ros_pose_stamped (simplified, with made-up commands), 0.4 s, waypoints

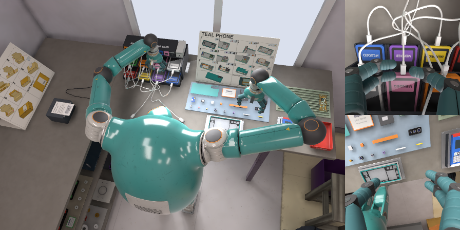R 329 -371 193, -1 0 -100, -19 -98 0, 85, tips 0 -51 146, 12 50 147, -12 50 147. L 543 160 104, -2 0 -100, 5 100 0, 21, tips 0 20 130, 12 -18 130, -12 -18 130. Base. Camera -357 -240 1348, 44 18 -88, 21 -97 -9
right_pose: {position: {x: 0.3289, y: -0.3705, z: 0.1934}, orientation: {x: 0.996, y: -0.094, z: -0.005, w: 0.000}}
right_gripper: {position: 0.0847}
right_thumb: {thumb_x: 0.0000, thumb_y: -0.0513, thumb_z: 0.1456}
right_index: {index_x: 0.0115, index_y: 0.0504, index_z: 0.1467}
right_middle: {middle_x: -0.0115, middle_y: 0.0504, middle_z: 0.1469}
left_pose: {position: {x: 0.5430, y: 0.1596, z: 0.1037}, orientation: {x: -0.025, y: -1.000, z: 0.002, w: 0.011}}
left_gripper: {position: 0.0209}
left_thumb: {thumb_x: 0.0000, thumb_y: 0.0199, thumb_z: 0.1297}
left_index: {index_x: 0.0115, index_y: -0.0180, index_z: 0.1303}
left_middle: {middle_x: -0.0115, middle_y: -0.0182, middle_z: 0.1304}
base: {forward: 0.0000, left: 0.0000, turn_left: 0.000}

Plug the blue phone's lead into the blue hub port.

right_pose: {position: {x: 0.3288, y: -0.3706, z: 0.1936}, orientation: {x: 0.996, y: -0.094, z: -0.005, w: 0.000}}
right_gripper: {position: 0.0839}
right_thumb: {thumb_x: 0.0000, thumb_y: -0.0512, thumb_z: 0.1450}
right_index: {index_x: 0.0115, index_y: 0.0501, index_z: 0.1468}
right_middle: {middle_x: -0.0115, middle_y: 0.0501, middle_z: 0.1470}
left_pose: {position: {x: 0.4872, y: 0.1590, z: 0.1484}, orientation: {x: -0.249, y: -0.968, z: 0.001, w: 0.010}}
left_gripper: {position: 0.0207}
left_thumb: {thumb_x: 0.0000, thumb_y: 0.0194, thumb_z: 0.1297}
left_index: {index_x: 0.0115, index_y: -0.0188, index_z: 0.1303}
left_middle: {middle_x: -0.0115, middle_y: -0.0185, middle_z: 0.1306}
base: {forward: -0.0001, left: 0.0000, turn_left: 0.000}
